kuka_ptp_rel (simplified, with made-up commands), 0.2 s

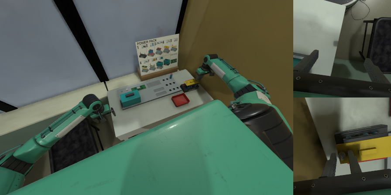R joints 20 62 -16 64 64 -83 -11, 505 -722 840, 0 0 -100, 9 100 0, 28. L joints 43 34 -68 110 52 -96 67, 473 122 845, 0 0 -100, 0 100 0, 110. Torso joints 716. Base. Camera 119 -31 1494, 50 -23 -83, -41 -91 0

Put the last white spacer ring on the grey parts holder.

R: PTP_REL {A1 0.17, A2 -0.06, A3 -0.06, A4 -0.05, A5 -0.01, A6 -0.15, A7 0.00}
R: GRIP(0.0)
